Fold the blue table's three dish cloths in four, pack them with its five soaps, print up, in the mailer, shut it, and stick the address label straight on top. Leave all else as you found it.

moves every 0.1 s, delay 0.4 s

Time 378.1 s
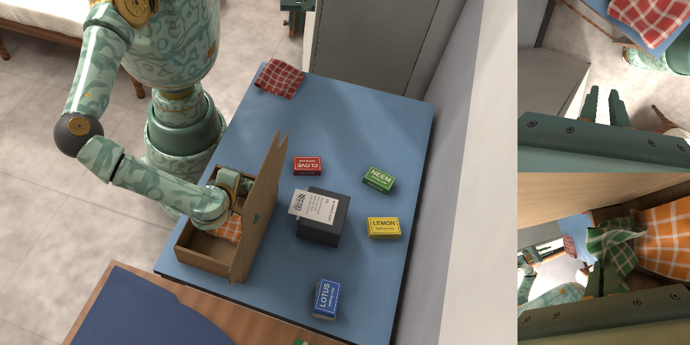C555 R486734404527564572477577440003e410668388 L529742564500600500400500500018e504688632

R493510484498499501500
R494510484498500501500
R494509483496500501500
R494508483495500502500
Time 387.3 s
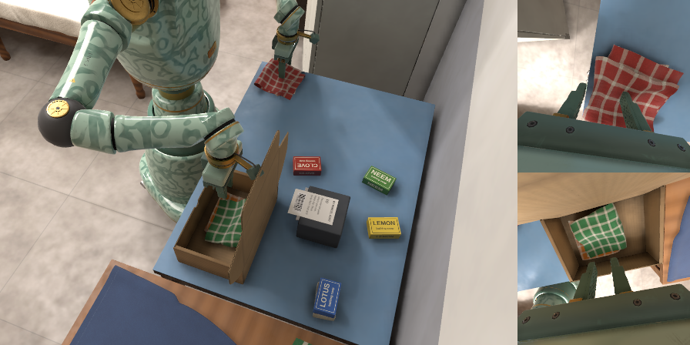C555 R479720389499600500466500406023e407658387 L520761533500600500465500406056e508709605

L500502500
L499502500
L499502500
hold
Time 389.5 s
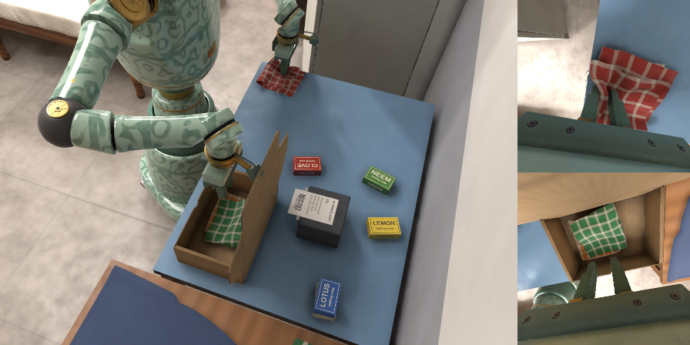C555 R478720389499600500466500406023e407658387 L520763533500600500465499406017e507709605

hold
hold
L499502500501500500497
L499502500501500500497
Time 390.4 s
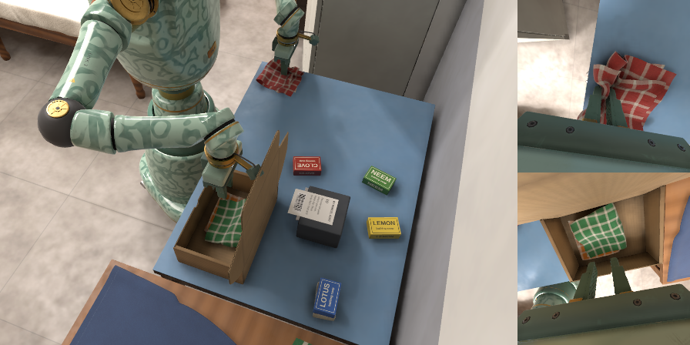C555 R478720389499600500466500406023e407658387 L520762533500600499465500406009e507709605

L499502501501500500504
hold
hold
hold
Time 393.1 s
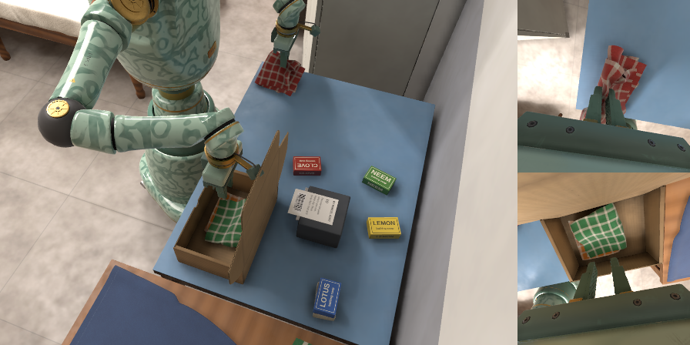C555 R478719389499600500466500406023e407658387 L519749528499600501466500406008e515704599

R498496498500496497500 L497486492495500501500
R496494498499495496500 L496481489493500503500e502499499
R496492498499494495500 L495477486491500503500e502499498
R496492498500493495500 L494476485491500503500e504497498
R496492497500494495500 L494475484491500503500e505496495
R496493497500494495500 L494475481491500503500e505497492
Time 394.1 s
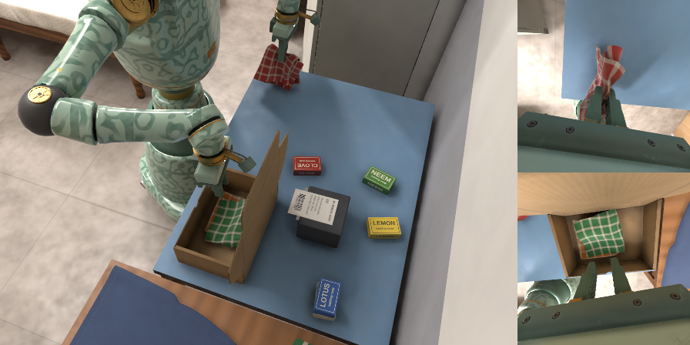C555 R476715387510599500479502402023e398649389 L516734518494598482467480408008e518702597

R496492497499494495500 L489475470489500503500
R496492497500494495500e487492506 L489474470489500503500
R496491498500493495500e488494506 L489475470490500504500
R495492498500493495500 L488477470490500504500
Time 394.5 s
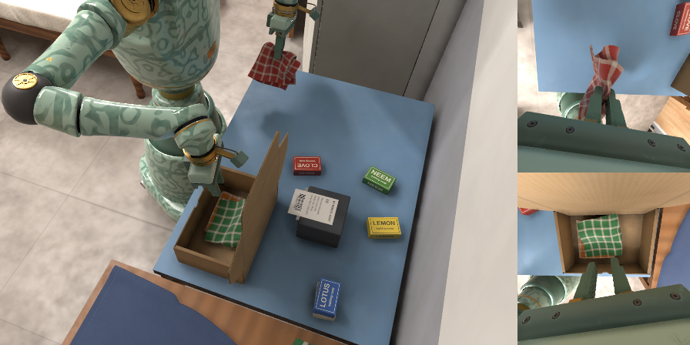C555 R475712386517599501488503401023e394644390 L512725508489595469468467411008e520702591

R495492498500493495500 L488479469491500503500
R495492498500493495500 L487482467491500503500e494505471
R495492498500493495500 L487485466492500503500e490507470
R496491498500493494500 L487486465492500503500e489506470
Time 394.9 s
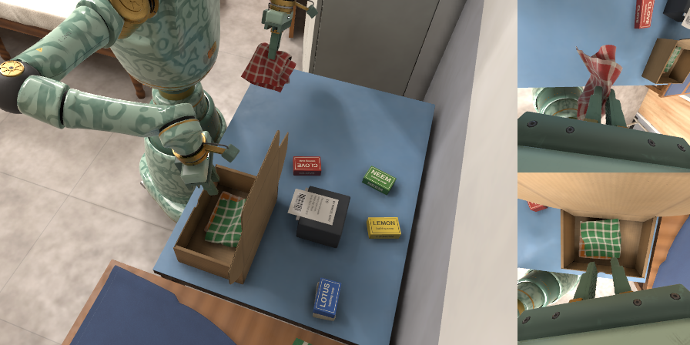C555 R473709385524597503499503400023e389640393 L507714494484588455470453417008e521702581

R496491497500493494500 L487486466492500502500e489505470
R495491498500493495500 L486486466492500502500e488504471
R495492498499493495500 L487486467493499502500e487503472
R496493498499494495500 L488487470493499502500
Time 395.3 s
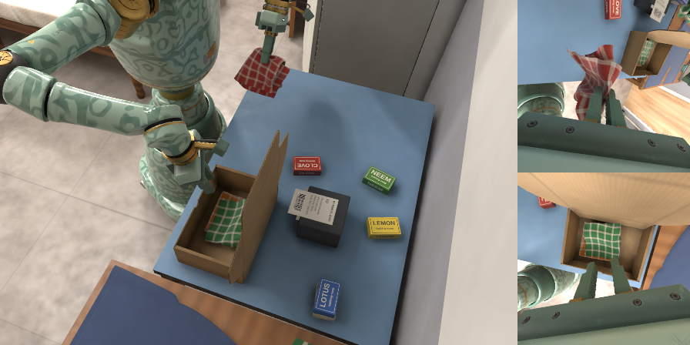C555 R471705384532595506511502401023e383636396 L501705478479580444473440425008e518704565

R497494499500495496500 L491491477495500502500
R498496499500497498500 L494494486496500501500
R499498500 L498497494
R500499501500499500500
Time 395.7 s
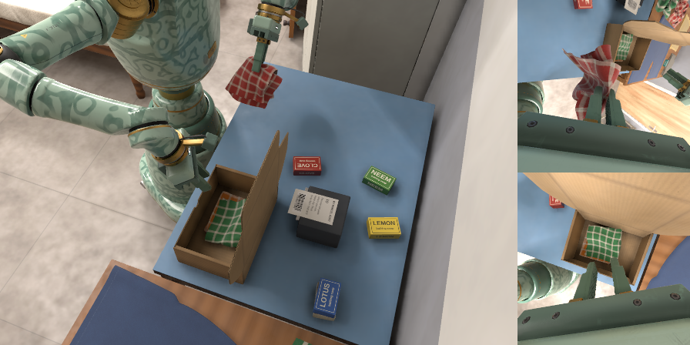C555 R469702383538592509520501402023e380635399 L496700465477574436475432431008e514705556

R500499501 L500500500
hold
hold
hold
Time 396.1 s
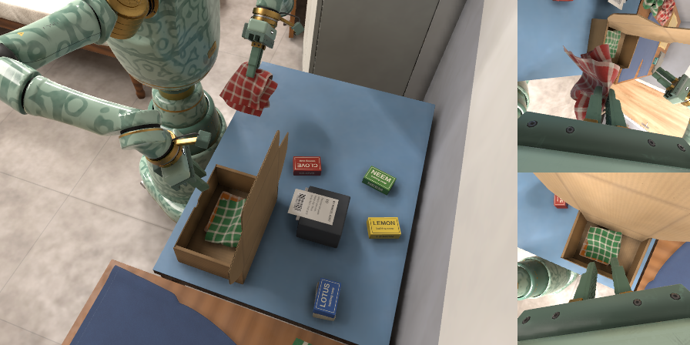C555 R468700383541591510525500403023e378635400 L493697458476569432476428435008e511706550

hold
hold
hold
hold
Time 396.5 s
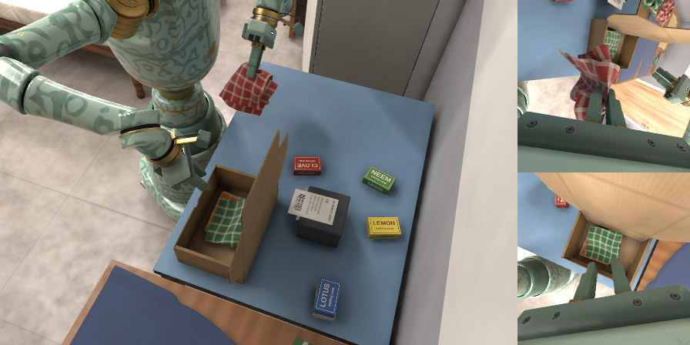C555 R468700383541591511526500403023e378635400 L493697457476569432476428435008e511706550

hold
hold
hold
hold
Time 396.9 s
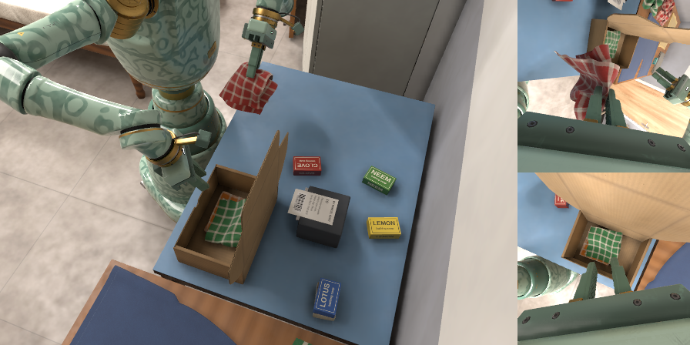C555 R468700383541591511526500403023e378635400 L493697457476569432476428435008e511706550

hold
hold
hold
hold
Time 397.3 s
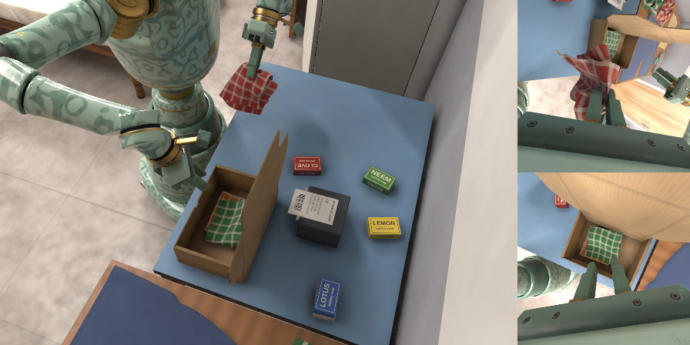C555 R468700383541591511526500403023e378635400 L493697457476569432476428435008e511706550

hold
hold
hold
hold
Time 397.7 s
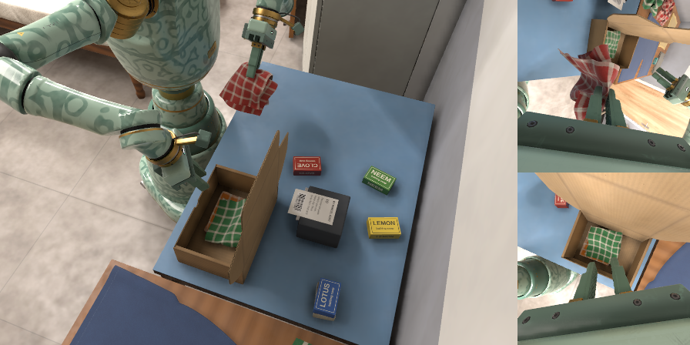C555 R468700383541591511526500403023e378635400 L493697458476569432476428435008e511706550

hold
hold
B500498500
B501494500
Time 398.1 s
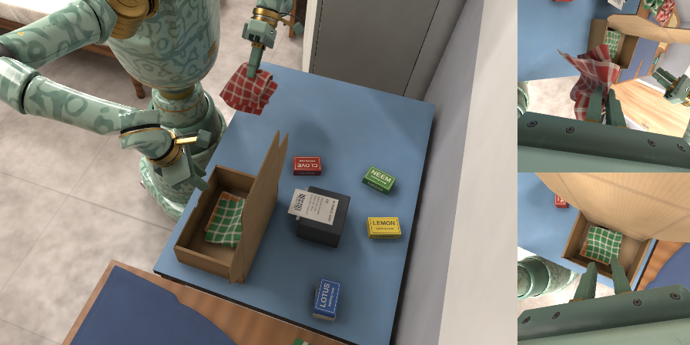C555 R468700383541591511526500403023e378635400 L493697458476569432476428435008e511706550

B502487500
B503480500
B503473500
B504467500
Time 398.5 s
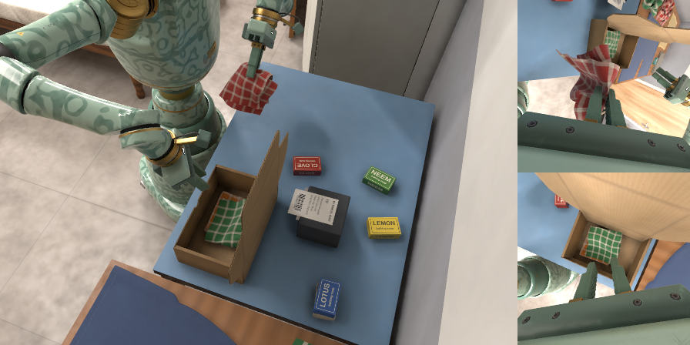C555 R468700382541591511526499403023e378635399 L493697457476569432476428435008e511706549

L499499500 B505462500
B506458500
B506454500
B506451500
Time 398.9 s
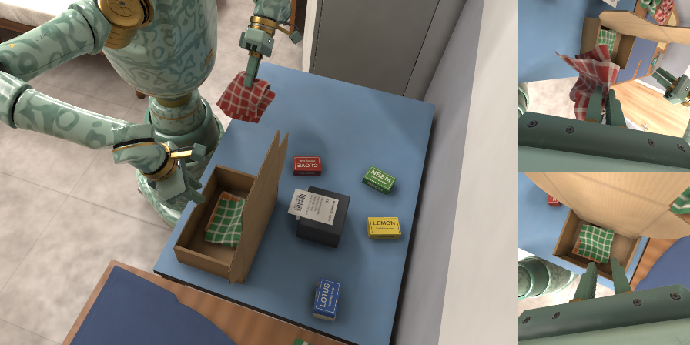C555 R466700371541591511526500403023e376635388 L490697446476569432476428435008e509706538

B506450500
B507449500
B507449500
B507450500
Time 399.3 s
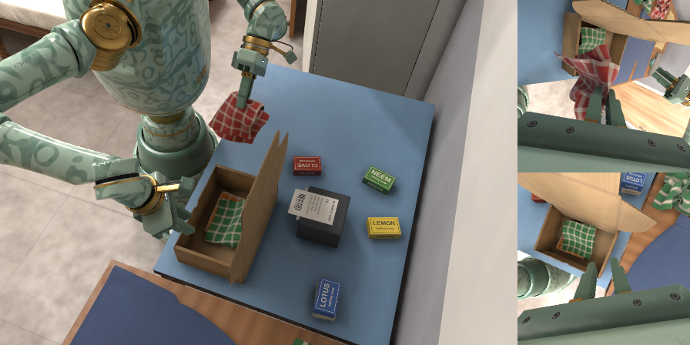C555 R462700354541591511526500403023e373635374 L487697429476569432476428435008e506706524

B506452499
B506456499
B505460500
B505464500
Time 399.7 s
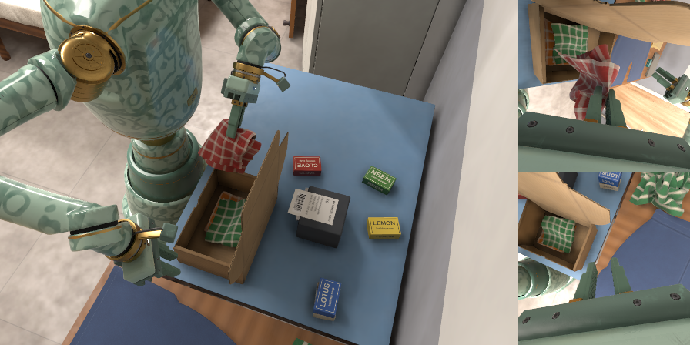C555 R457700329541591511526500403023e367635346 L481697404476569432476428435008e500706497

B504470500
B503476500
B502482500
B501489500
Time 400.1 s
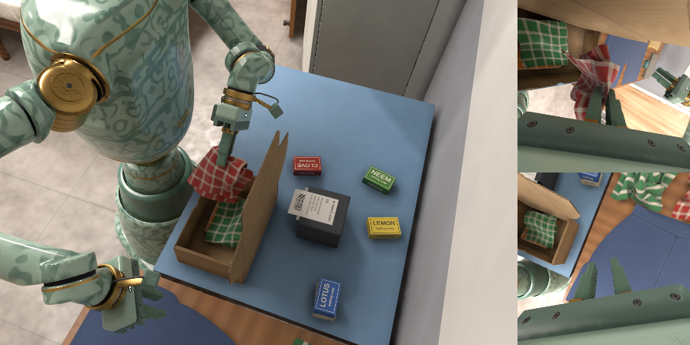C555 R453700311541591511526500403023e363635329 L477697386476569432476428435008e496706479

hold
hold
hold
hold
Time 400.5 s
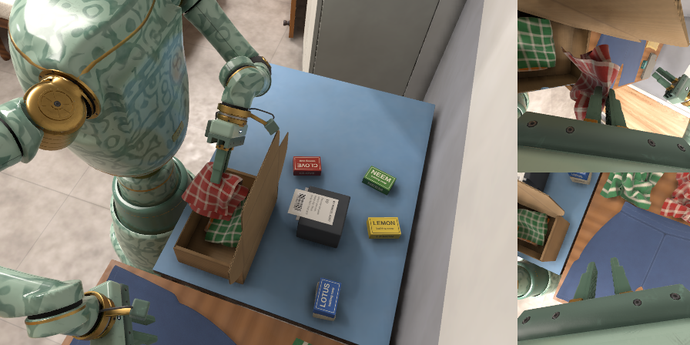C555 R451700303541590511526500403023e361635321 L475697378476569432476428435008e494705471

hold
hold
hold
hold
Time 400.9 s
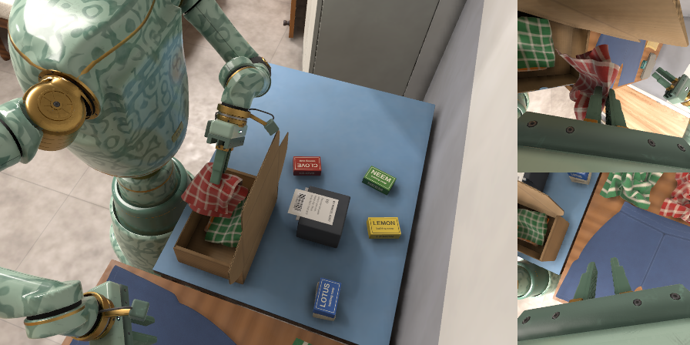C555 R451700304541591511526500403023e361635321 L476697378476569432476428435008e494706471

hold
hold
hold
hold
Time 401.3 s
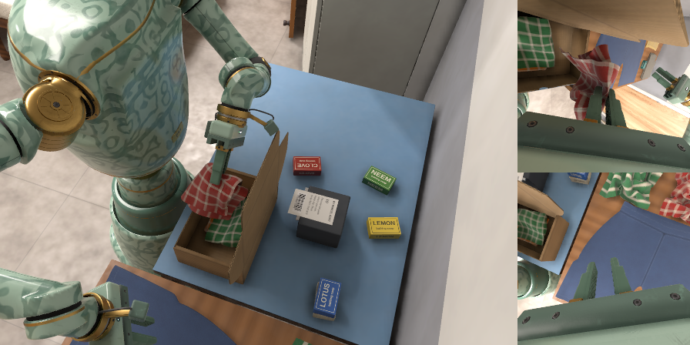C555 R451700304541591511526500403023e361635320 L476697378476569432476428435008e494706471

hold
hold
hold
hold
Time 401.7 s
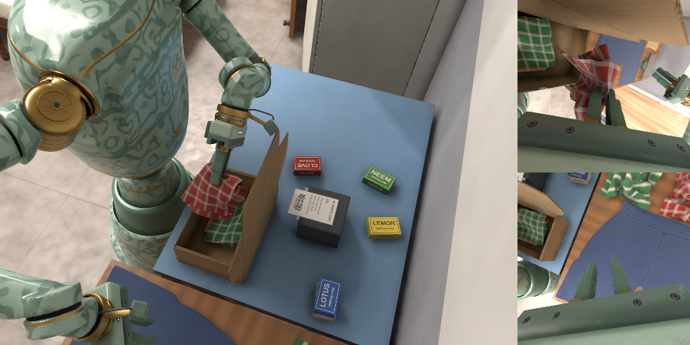C555 R451700304541591511526500403023e361635320 L476697378476569432476428435008e494706471

hold
hold
L501504500499499499500
L502508499498498498500
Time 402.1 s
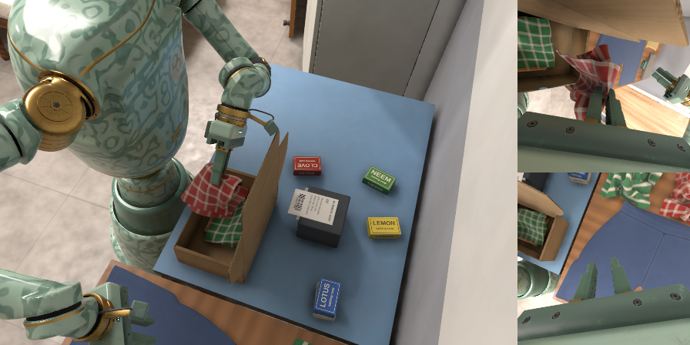C555 R451700303541591511526500403023e361635320 L476697378476569432476428435008e494706471

L503513498497496498500
L503517497496495497500
L504518496495494496500
L504518496495494497500
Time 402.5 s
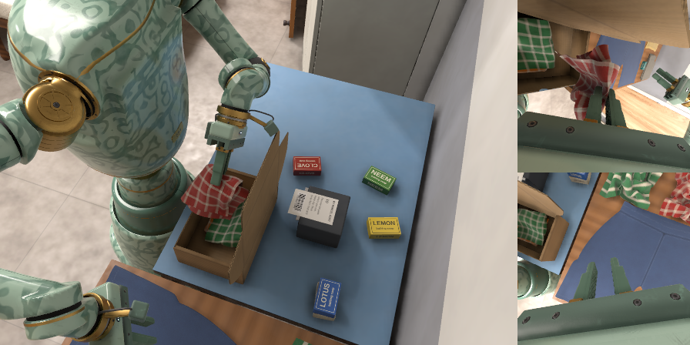C555 R451700303541591511526500403023e361635320 L476699378478569431476427436008e493707472

L503518497496495497500
L503519498497497498500
L502520499499498499500
L500520499
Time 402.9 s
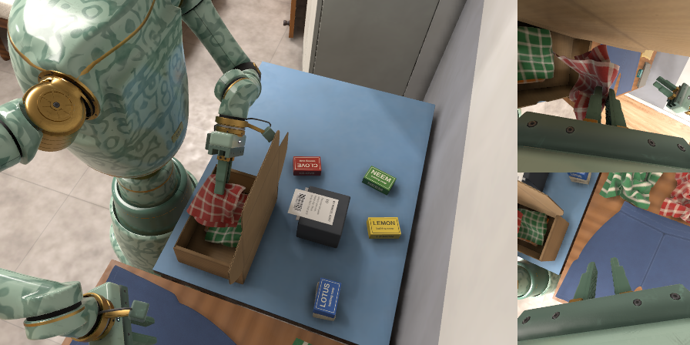C555 R451700304541591511526500403023e361635320 L478707376487565425478424439008e485714476

L499519499
L499519500
L500519500
L500520501
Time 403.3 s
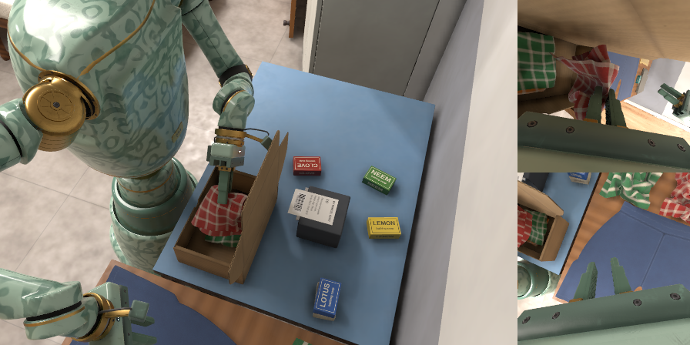C555 R451700304541591511526500403023e361635320 L479714376490563423478423440008e481718479

L501518503499500500500
L502517506
L503514511
L504512514
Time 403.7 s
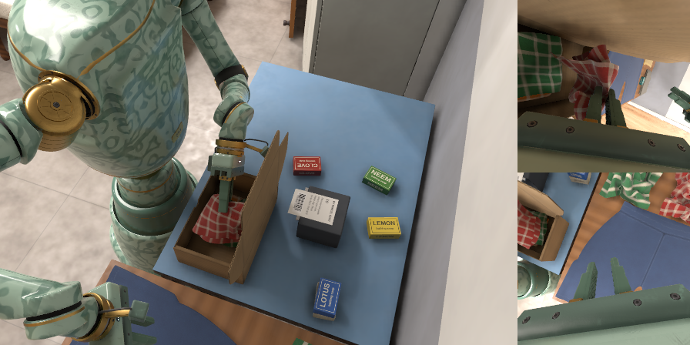C555 R451700304541591511526500403023e361635320 L478723375490563423478423439008e478720482

L504511516501500500500
L504511516
L504511517501501500500
L504511517502502501500
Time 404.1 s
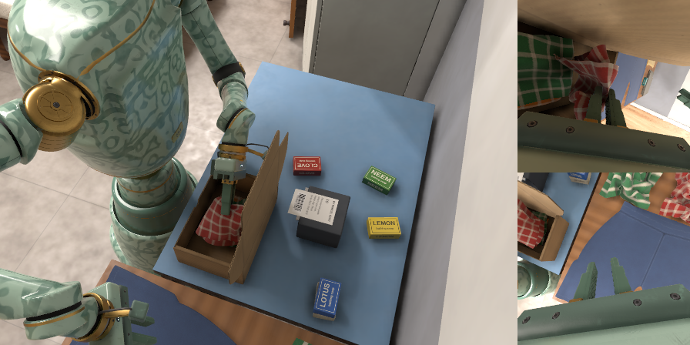C555 R451700303541591511526500403023e361635320 L479730379490563423478423440008e476722487

L504511516503502501500
L505511516503501500500
L505512517504501500500
L504511517505502500500
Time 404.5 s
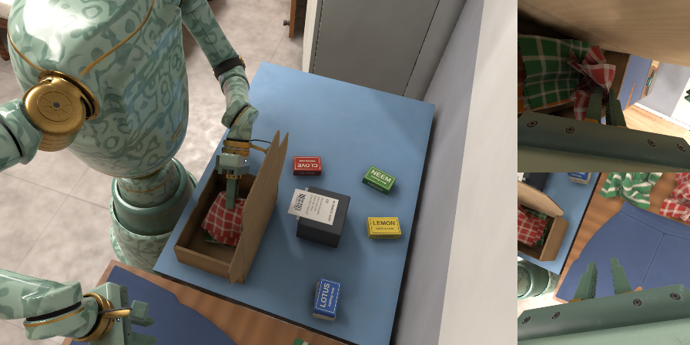C555 R451700304541591511526500403023e361635320 L481735386490564424477424439008e476723495

L504508514505502500500
L503506511504502500500
L501503506
hold
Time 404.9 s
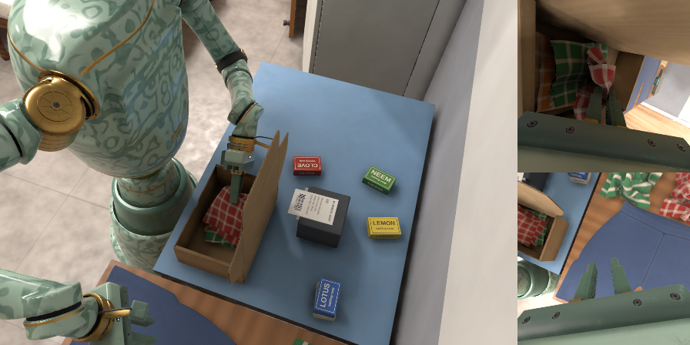C555 R451700304541591511526500403023e361635320 L483740393488568428477427436008e477722501

hold
hold
hold
hold
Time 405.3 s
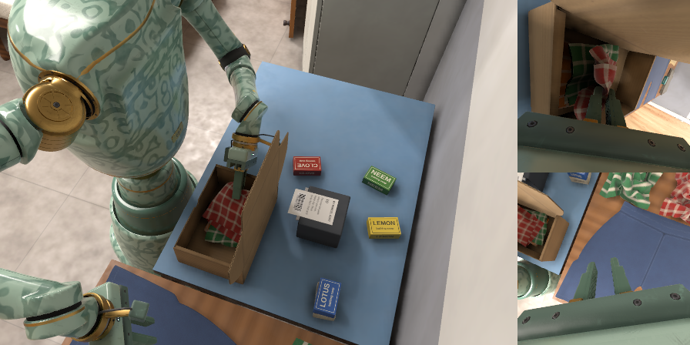C555 R451700304541591511526500403023e361635320 L484743397486571431475430433008e480721504

hold
L500500499
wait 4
L500500501500498500500
L500501501500496500500
L499502500500495500500
L500502500500493500500
L500503500500492500500
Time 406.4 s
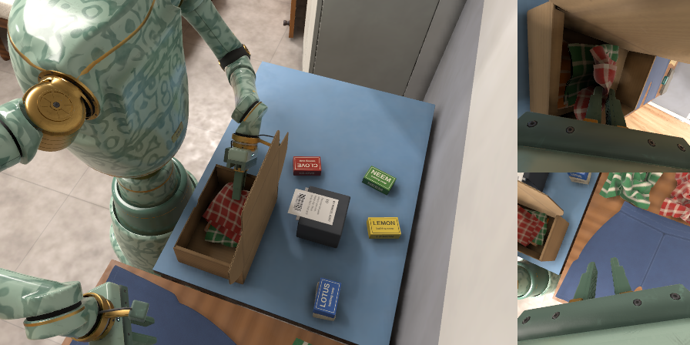C555 R451700304541591511526500403023e361635320 L484743396486571431475430433008e480721503

L500503500500493500500
L500504500500493500500
L500504501500493500500
L499503501500494500500
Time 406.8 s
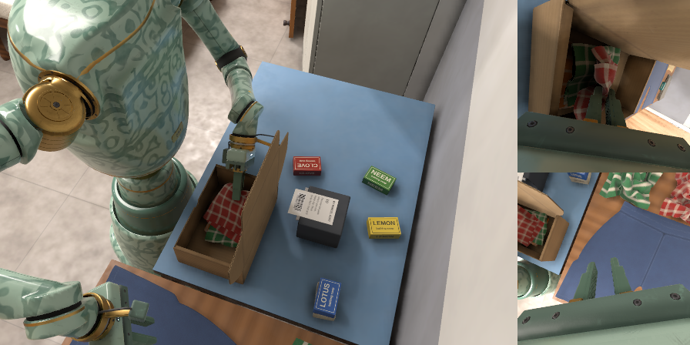C555 R451700304541591511526500403023e361635320 L484744397491571430481430431008e476723504

L499501500500495499500
L500500500
L500500500
hold
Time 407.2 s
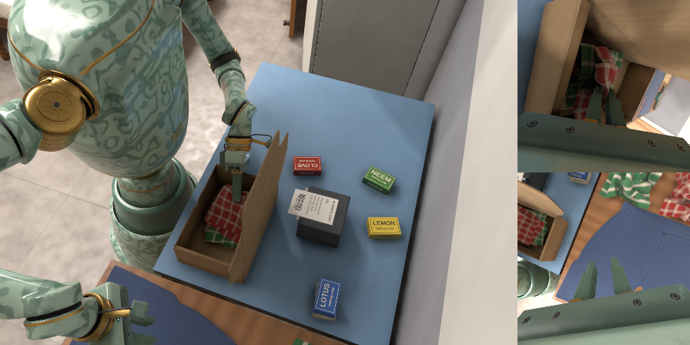C555 R451700304541591511526500403023e361635320 L484745397499571430488430429008e472724504

hold
hold
L500500500500500501520
hold
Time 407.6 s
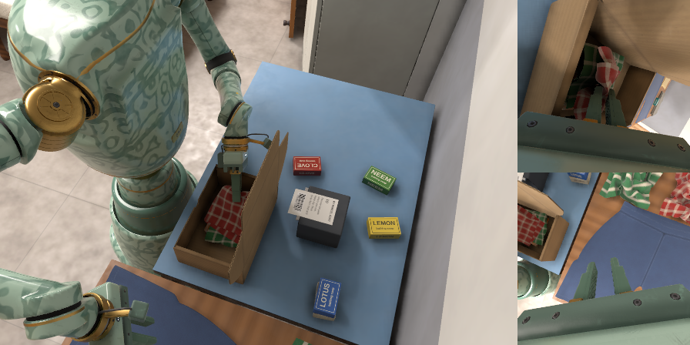C555 R451700304541591511526500403023e361635320 L484746397502571430491430429008e469725504

hold
hold
hold
hold
L500499501
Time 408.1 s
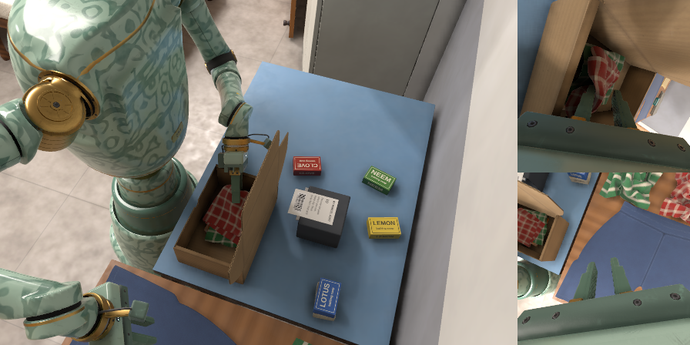C555 R451700304541591511526500403023e361635320 L484746397502571430491430429028e469725504

L500497502
L499496504
L499493507
L500491510
L500490511
L499489511
L500488511501501499500
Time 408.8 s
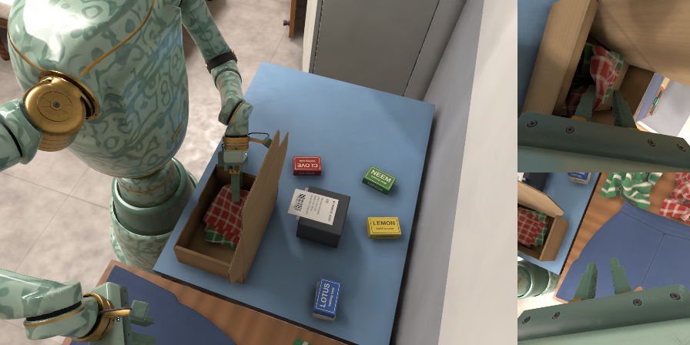C555 R451700304541591511526500403023e361635320 L484745397502571430491430429028e470725504

L501488512502503499500
L503488515504507499500
L505487518506510498500e522490506
L506486519507512497500
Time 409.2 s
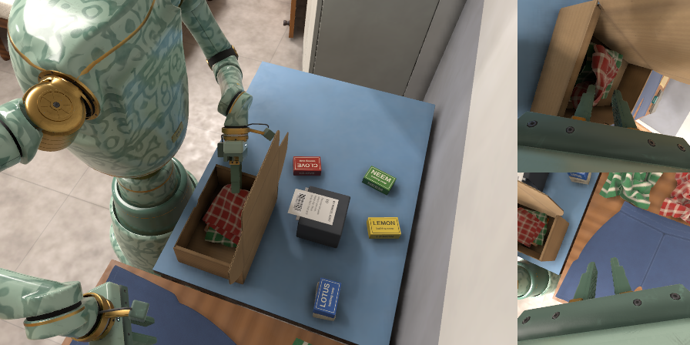C555 R451700304541591511526500403023e361635320 L484741402502571430491430429028e470724508

L507486520508514497500
L508486521509515497500
L508486521509515497500
L507486520508514497500
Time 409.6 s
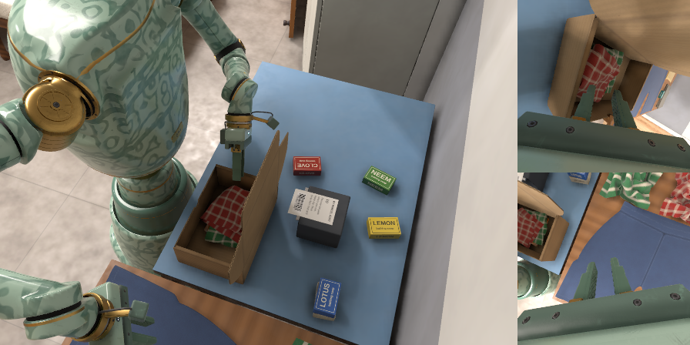C555 R451700304541591511526500403023e361635321 L486734409496576435481435426028e480720512

L507487518508513497500
L505491513506509498500
L503494508504506499500
L501497504
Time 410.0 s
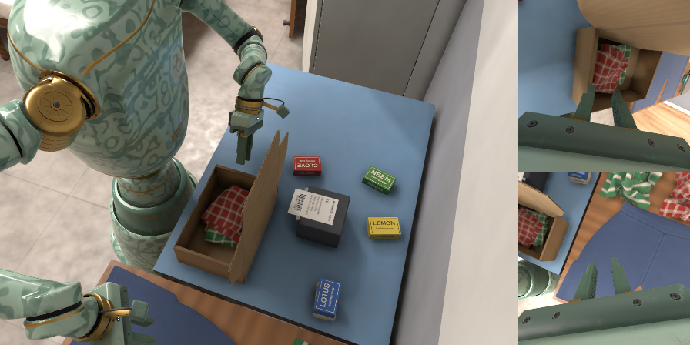C555 R451700304541591511526500403023e361635321 L489728418488584447462446425028e493711514

hold
L500500501
hold
L500500501500500500540
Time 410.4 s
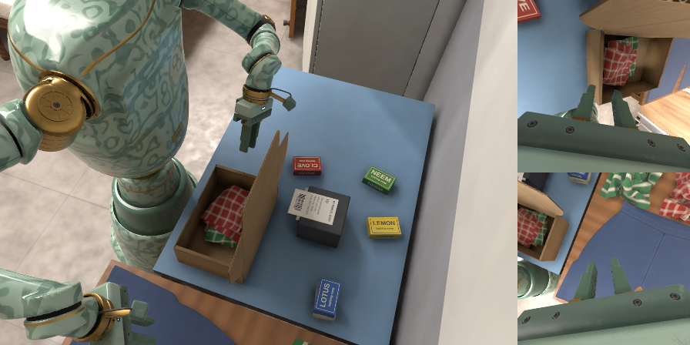C555 R451700304541591511526500403023e361635321 L491725423484588454452453426028e499706514

L502501502501502498540
L505502505501505497540
L509503509502508495530e500498503
L512504512503510492500
L514505513503512491500
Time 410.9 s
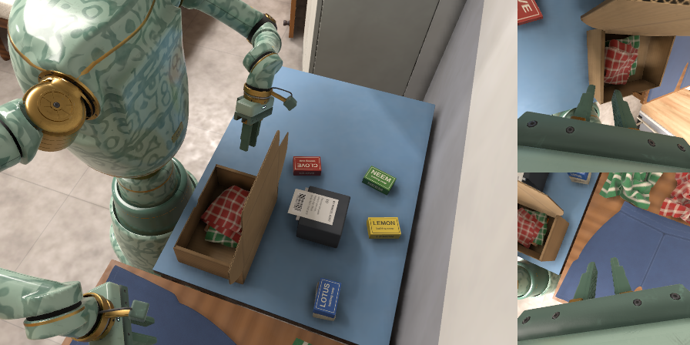C555 R451700304541591511526500403023e361635321 L491725423484588455452453426042e499705515

L515505514503513491500
L516505515504513491500
L516505514504513490500
L515505514504513490500
